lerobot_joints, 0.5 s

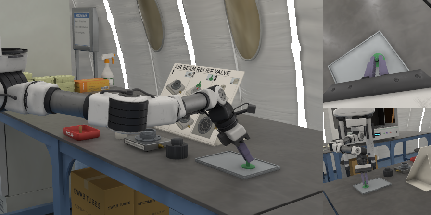R joints 46 85 -91 83 -118 65 47, 940 -49 41, 53 -4 -85, -7 -100 0, 10. Torso joints 643. Base. Camera 231 -1321 464, 31 93 -18, 95 -32 0
{"j1.pos": 45.9, "j2.pos": 84.7, "j3.pos": -90.5, "j4.pos": 83.5, "j5.pos": -118.1, "j6.pos": 65.4, "j7.pos": 46.8, "grip.pos": 10, "t1.pos": 643.2, "forward.pos": 0.0, "left.pos": 0.0, "turn_left.pos": 0.0}

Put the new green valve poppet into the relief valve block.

{"j1.pos": 46.0, "j2.pos": 88.7, "j3.pos": -87.3, "j4.pos": 87.8, "j5.pos": -114.5, "j6.pos": 69.6, "j7.pos": 47.1, "grip.pos": 0, "t1.pos": 643.1, "forward.pos": 0.1, "left.pos": 0.0, "turn_left.pos": 0.0}
